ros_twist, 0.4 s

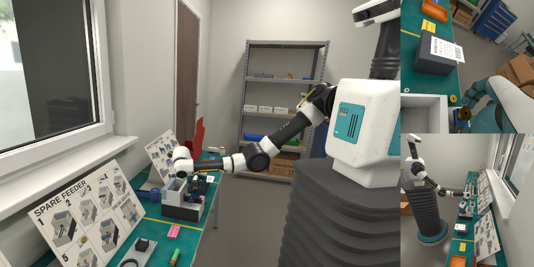R 441 -417 874, 0 -1 -100, -83 -56 0, 35, tips 15 22 124, 24 71 125, 7 71 125, -10 40 66, -21 39 60. Base. Camera 619 530 1424, -19 -94 -27, -98 19 4

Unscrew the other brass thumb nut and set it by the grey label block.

twist: {linear: {x: -0.001, y: 0.000, z: 0.001}, angular: {x: 0.00, y: 0.00, z: 0.00}}
gripper: {position: 0.030}
thumb: {thumb_x: 0.000, thumb_y: 0.010, thumb_z: 0.001}
index: {index_x: 0.000, index_y: -0.009, index_z: 0.000}
middle: {middle_x: 0.000, middle_y: -0.012, middle_z: 0.000}
ring: {ring_x: 0.000, ring_y: 0.000, ring_z: 0.000}
little: {little_x: 0.000, little_y: 0.000, little_z: 0.000}
cmd_vel: {linear: {x: 0.000, y: 0.000}, angular: {z: 0.000}}
